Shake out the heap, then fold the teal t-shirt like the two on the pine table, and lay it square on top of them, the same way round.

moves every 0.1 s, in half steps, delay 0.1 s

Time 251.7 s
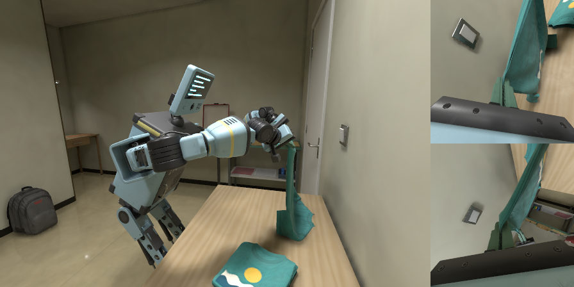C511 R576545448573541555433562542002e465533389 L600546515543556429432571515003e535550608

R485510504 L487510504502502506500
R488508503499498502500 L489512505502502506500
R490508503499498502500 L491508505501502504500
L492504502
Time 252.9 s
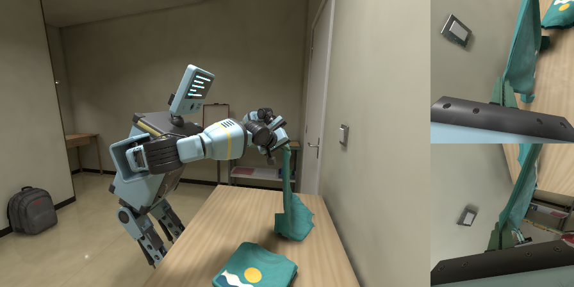C511 R572548449570543557431560541002e463534388 L596549516539559429428568517003e534550611

R500502500
hold
hold
hold
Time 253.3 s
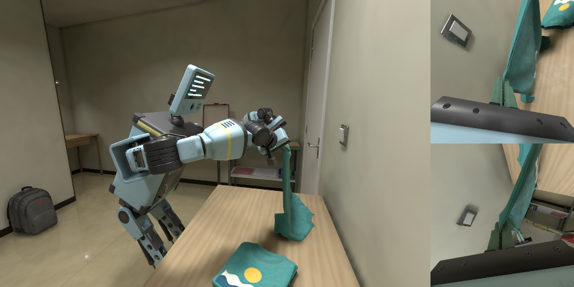C511 R572548449570543557431560541002e463534388 L596549516539559429428568517003e534550611

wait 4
R498502501 L499502502
R496504501 L495506504501500502500
R490508503501498502500 L488510503501502504500
R485514504499496504500 L483514505502502506500
R477520506500496506500 L477520506500502508500
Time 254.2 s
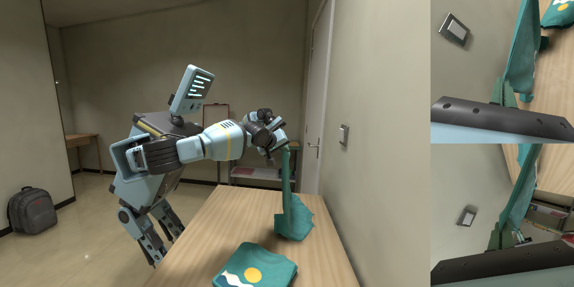C511 R571549449570543557430559540002e462534387 L595550516538560429428567518003e533551612

R472524510500496508500 L472524510501504510500
R467528509500494508500 L466530512503504512500
R464534512500492508500e482506488 L462534513504504513500
R458540514501492510500 L456540514505506517500
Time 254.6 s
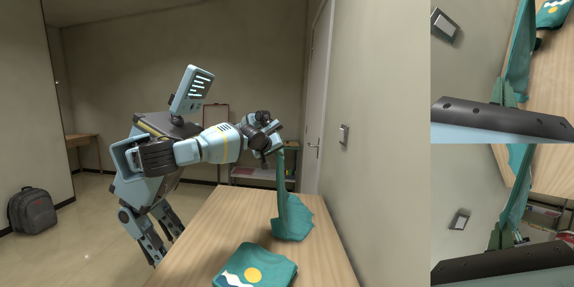C511 R566554451566546560426556538002e459535385 L589555518532563429424561520003e532553615

R454542515501492512500 L452542515505506517500
R450544516499492513500 L451544518505506517500
R450544514499492513500 L450546516503506520500
R450546516501492512500 L450546516503506520500e481508528
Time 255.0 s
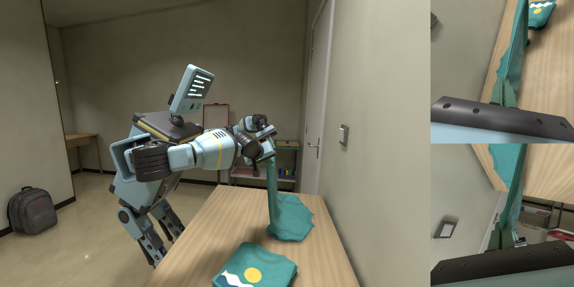C511 R556563454558551563420550534002e455537383 L579565521521569430418551525003e529556620

R452546515501492512500 L450546516505506517500
R452544515501490512500 L451544518505506517500
R452544515499492513500 L450546516505506519500
R452544515499494513500 L450546516504504515500
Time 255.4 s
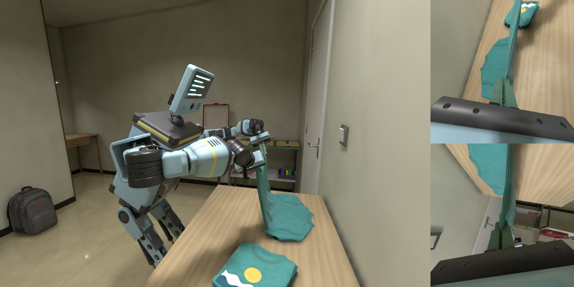C511 R545573457550555567414542529002e451541380 L568575525509573432413539530003e525558626

R454546515499496511500e484502494 L453546517503502512500
R454548515499498511500 L452546515503502510500
R456546514499500511500 L454546515505500509500
R456546512496500509500 L455546517504500507500
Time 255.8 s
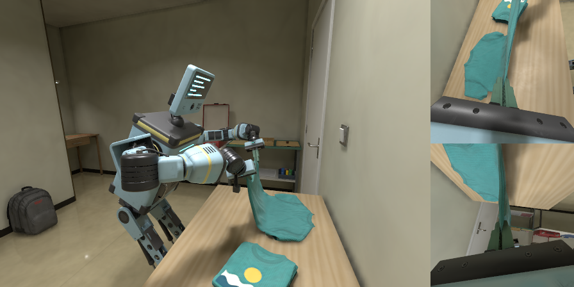C511 R535583461543559568410535526002e448542379 L558585528500575434410529533003e520561631

R456546512496500509500 L457546516504500507500
R454546515499500511500 L456548514504500507500
R456548514499500511500 L456548514504500507500
R456548514496500509500e496498499 L456546514504500507500
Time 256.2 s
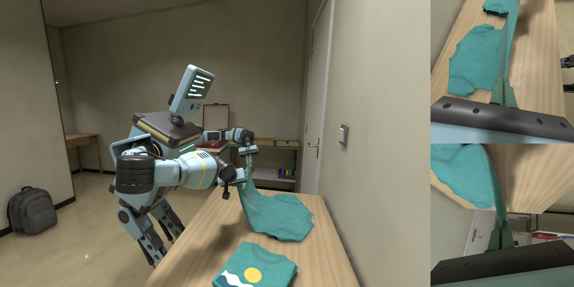C511 R525593464539563567408529526002e446543377 L548595532497577436409523533003e515563636

R456548514496500509500e498496499 L455548517504500507500e477498521
R456546514499500511500e500502500 L455548517504500507500
R456548512499500511500 L457546516504500507500
R454548513496500509500 L454548515504500507500
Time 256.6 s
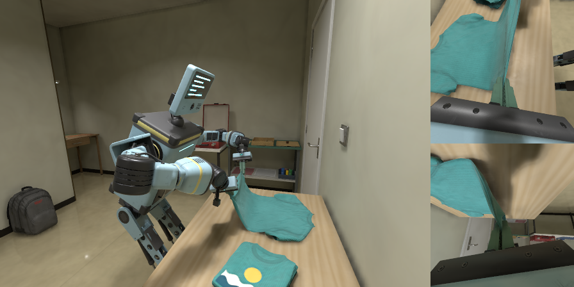C511 R516603467534567566406523526002e445544377 L538605535493578438408518533003e511563640

R454546515496500509500 L454546515504500507500
R454546515499500511500 L455546517504500507500
R454546515499500511500e499526496 L455544517504500507500
R454544515498500507500e497534497 L452544515504500505500
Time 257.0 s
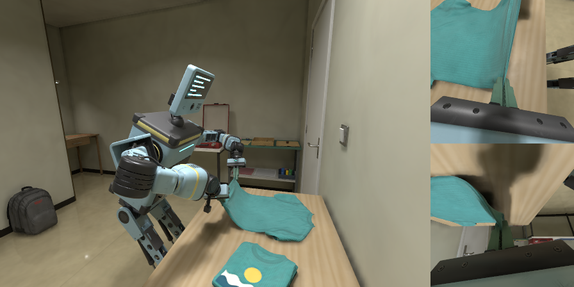C511 R506614470530570565405517526002e445546377 L528616538489580440407512534003e506564643

R454544513497500505500 L454544515503500503500
R454544515498500507500 L454542515501500504500
R454542515 L455540517502500506500
R458538514499500504500 L457538516
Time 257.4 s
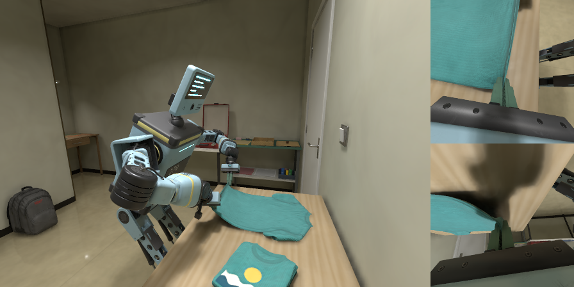C511 R496623473526573564404512526002e445553376 L518625541486580442406509534003e502565646

R460534513499500504500 L460534513503500503500
R465530510499500504500 L466530512
R471526508499500504500 L472526510
R477520506 L477520508501500502500
